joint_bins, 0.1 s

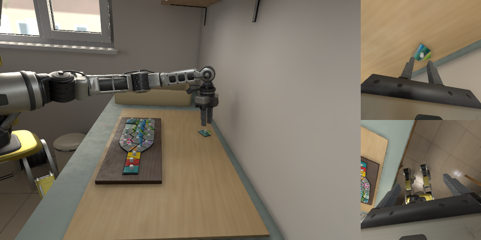R joints 155 29 -110 93 -35 103 -120, 320 -118 331, 0 0 -100, 0 -100 0, 110. L joints 74 81 -54 49 -101 98 149, 358 689 67, 12 0 -99, -5 100 -1, 33. Torso joints 224. Base. Camera 856 -6 431, -63 67 -39, 70 71 7

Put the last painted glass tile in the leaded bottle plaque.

128 128 128 128 128 128 128 255 126 128 127 128 129 126 128 76 128 128 128 128
